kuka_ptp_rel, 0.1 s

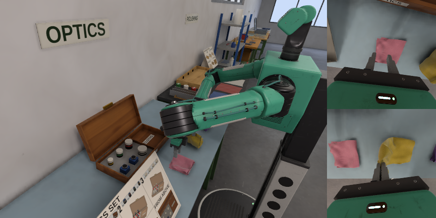R joints 67 13 -99 106 -116 83 -93, 411 48 118, 0 0 -100, 17 -99 0, 2. L joints 88 52 -126 120 -112 59 -104, 431 254 106, 0 -1 -100, 1 -100 1, 33. Torso joints 775. Base. Camera 155 1039 829, 38 -79 -48, -88 -46 6

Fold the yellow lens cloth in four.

R: PTP_REL {A1 -0.93, A2 -1.54, A3 -0.34, A4 -1.97, A5 -0.93, A6 -0.29, A7 1.91}
R: GRIP(0.0)
